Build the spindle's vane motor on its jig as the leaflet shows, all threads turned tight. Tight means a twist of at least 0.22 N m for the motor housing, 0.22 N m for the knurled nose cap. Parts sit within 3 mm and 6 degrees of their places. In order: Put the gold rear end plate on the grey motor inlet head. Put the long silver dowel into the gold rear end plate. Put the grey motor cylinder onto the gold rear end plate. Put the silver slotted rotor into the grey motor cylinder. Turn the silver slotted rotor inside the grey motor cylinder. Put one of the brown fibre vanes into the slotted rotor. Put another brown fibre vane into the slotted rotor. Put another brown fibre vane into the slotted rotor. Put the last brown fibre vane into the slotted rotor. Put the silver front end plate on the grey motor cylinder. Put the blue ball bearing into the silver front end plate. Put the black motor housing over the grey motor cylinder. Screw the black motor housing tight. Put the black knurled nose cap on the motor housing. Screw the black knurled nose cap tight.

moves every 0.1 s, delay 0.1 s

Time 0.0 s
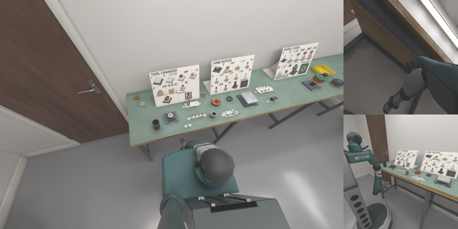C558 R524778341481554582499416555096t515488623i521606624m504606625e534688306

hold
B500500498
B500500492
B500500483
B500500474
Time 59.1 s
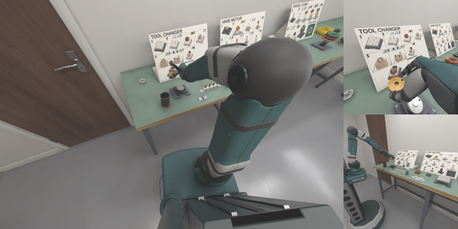C558 R506620401443574535552500586029t514513624i515571625m506545563e536528290

R532537485500507500500
R519535491
R509526497
R503513500
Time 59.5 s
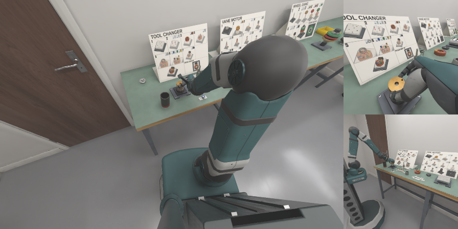C558 R517635395445574539558500581029t514513624i515571625m506545563e537529295

Rt502511499i501490498
R501500500
hold
hold
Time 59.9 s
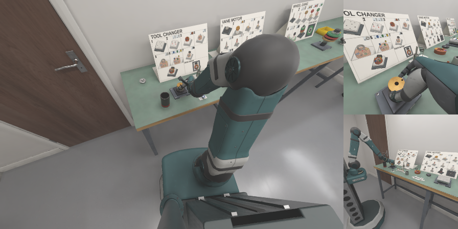C558 R517636395445574539558500581030t515513624i515571625m506545563e537530296

hold
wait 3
R500500500498498497500
R499501500497496495500
R499500500498497496500
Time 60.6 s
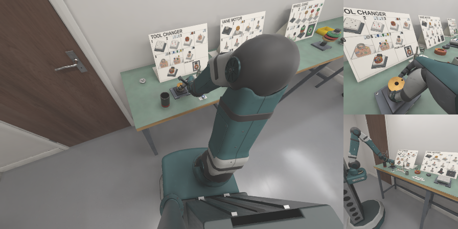C558 R517636395447577536556500583030t515513624i515571625m506545563e537530296

R500500499
R500501499
R500503500
R500504500
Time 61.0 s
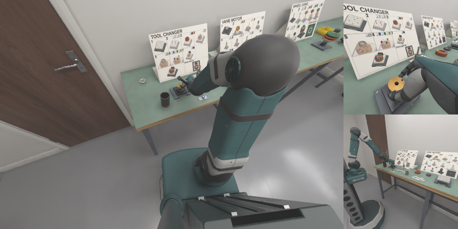C558 R517637395448578535555499584030t515513624i515571625m506545563e537530296

R500504500
hold
hold
R501501500501501501500
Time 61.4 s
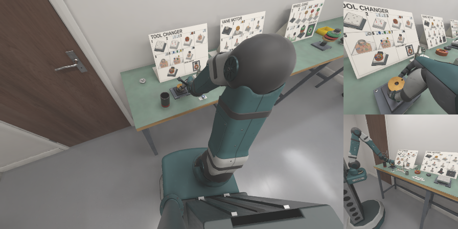C558 R517638395448578535555499584030t515513624i515571625m506545563e537530297

R501501499502502502500
R501501499501502502500
hold
R500500500
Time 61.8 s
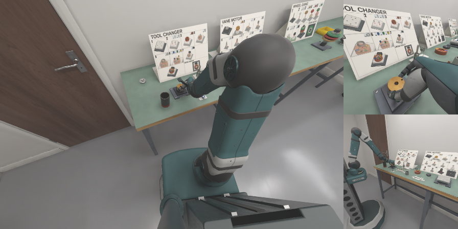C558 R517638395447576537557500582030t516513624i515571625m506545563e537530298

R500500500500500500500
Rt500509499i501492499
Rt500503500i500497500
Rt500499500i500501500
Rt500497500i500503500
Rt500495500i500505500
Rt500488500i500516500m500499505
Rt499493500i500513500m500499506
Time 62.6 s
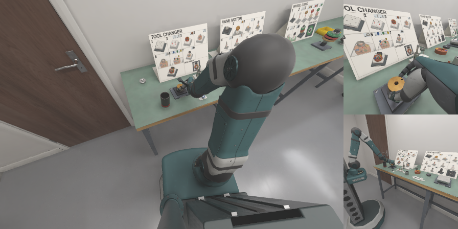C558 R517638395447576537557499582037t516509625i515576626m506545563e537530298

Rt499499500m500500506
Rm500500506
Rm500500505
R500499500
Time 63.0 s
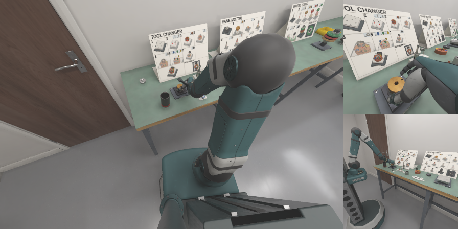C558 R517638395447576537557499582046t515505625i515587626m506544570e537530298

R500493500m500500502
R500486500
R500482500
R500483500
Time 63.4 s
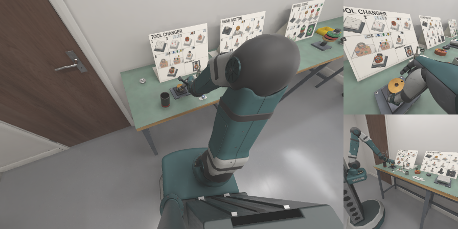C558 R517635395447576537557499582045t515505625i515587626m506544574e537529295

R500490500
R500496500
hold
hold
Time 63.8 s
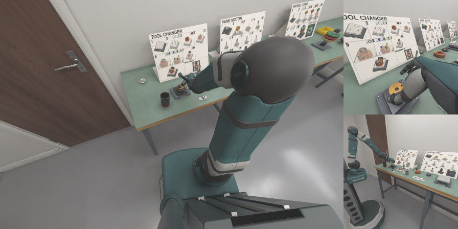C558 R517631395447576537557499582045t515505625i515587626m506544574e538528291

hold
Ri500501500
Rt500496500i500506500
Rt500490500i500512500
Rt500485499i500514499
Rt500487498i500511498
hold
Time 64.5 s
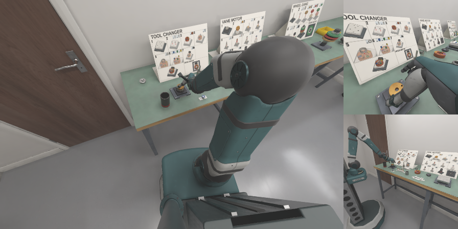C558 R517631395447576537557499582061t515495625i515600625m506544574e538528291

hold
hold
hold
hold
R512485511498501497500t500515501i500489501
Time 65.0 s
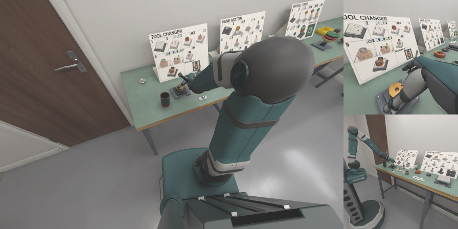C558 R517631395447576537557499582071t515488623i515605624m506544574e538528291

R524472523496501494500t500517499
R534471531494501492500t500515496i500487499
R539480535493501491500t500512489i500487489
R543488539493500490500t501511485i501486483
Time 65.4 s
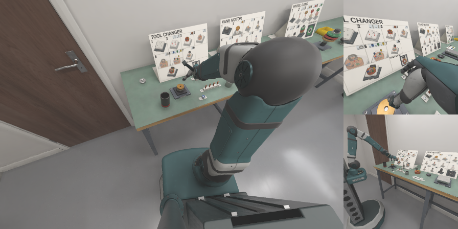C558 R528621405454583532558500582045t515506621i515590624m506544574e539528290

R544492539494499490500t501511488i501490486
R545496539494497489500t501512493i501490493
R545498538493496489500t501509497i501490498
R544502538494495489500t501508499i501492500
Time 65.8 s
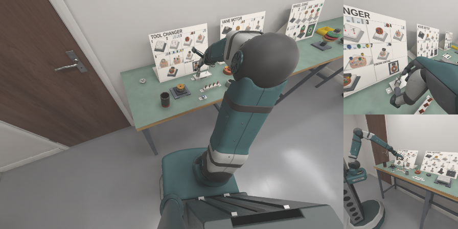C558 R548619422468592520554500584020t517523607i517572608m506544574e544534306

R543506538494494490500t500500499i500499499m500500499
R541514536495493490500t500498500i501496500m500500501
R537522532496493491500t500500501i500498500m500500501
R523524520498496494500t500499499i501496499m500500499
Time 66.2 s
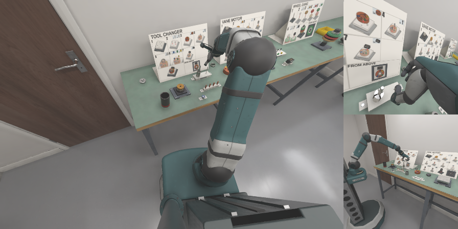C558 R565625437480597510546501589016t517524607i517567608m506544575e550544322

R510521507t500503500i500498500m500500499
R502512500t500501500i500499500
Rt500503499i500498499m500500499
Rt501500500i500499500m500500501
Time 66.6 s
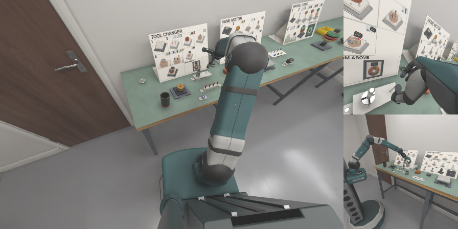C558 R567631438481598509545500589013t517526606i518565607m506544573e551547326

Rt500502499i500497499m499500500
Rt501502501i500501501m500500501
Rt500502500i500499500
Ri500501501
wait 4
R500508500
R500517499
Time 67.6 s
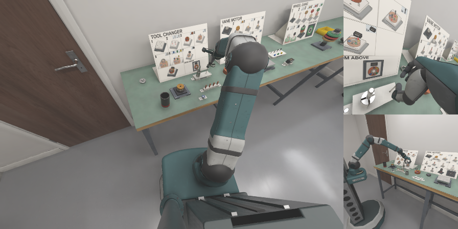C558 R567631438481598509545500589010t517529606i518565608m506544574e551547326

R500523499
R500522500
R500518500
R500512500
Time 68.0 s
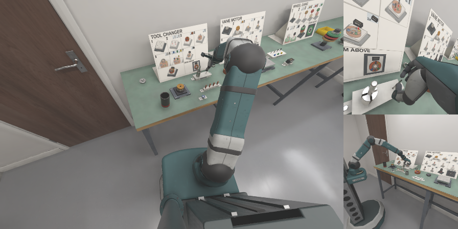C558 R567638438481598509545500589010t517529606i518565608m506544574e552549328

R500506500
hold
hold
Rt500504501i500495500
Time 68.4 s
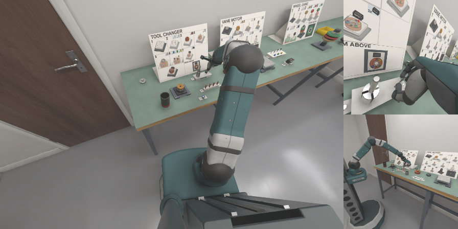C558 R567642438481598509545500589010t517529606i518565608m506544574e552551329

hold
Rt500504500i500495500
Rt500503500i501495500
Ri501495500
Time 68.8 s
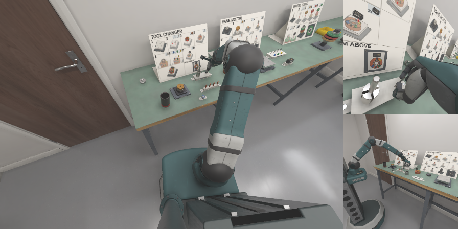C558 R567642438481598509545500589003t517533607i518559608m506544574e552550329

Rt500502500i501494500
Rt500503500i500495500
Ri500496499
Rt500503499
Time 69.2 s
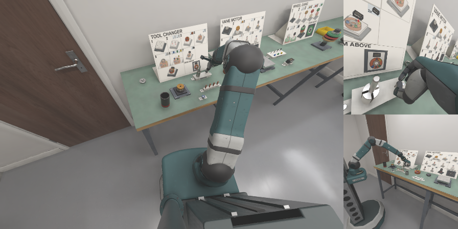C558 R567642438481598509545500589000t517536607i519553608m506544574e552550329

Rt500500499
Rt501501498i501496498m500500498
Rt501502498m500500497
Rt501503498i501496498m500500497
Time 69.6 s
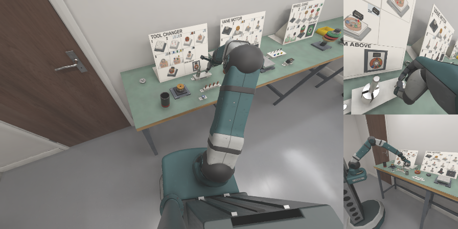C558 R567642438481598509545500589000t518536606i519552608m507544573e552550329

Rt500504499m500500497
Rm500500497
Rm500500497
Rm500500497
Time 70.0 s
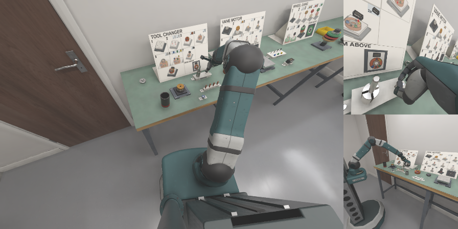C558 R567642438481598509545500589000t518536606i520551608m507544569e552551329

R500498500
R500490500m500500497
R498479498
R491467492500499500500
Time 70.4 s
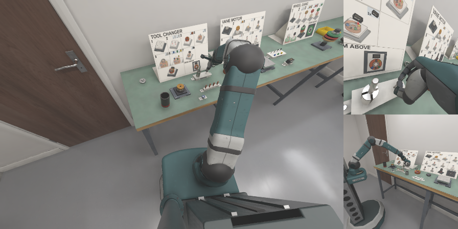C558 R567638438481598509545500589000t518537606i520551608m507544565e551549327

R482461484500497500500
R472465476500496500500
R465473470500495500500
R461480467499494500500
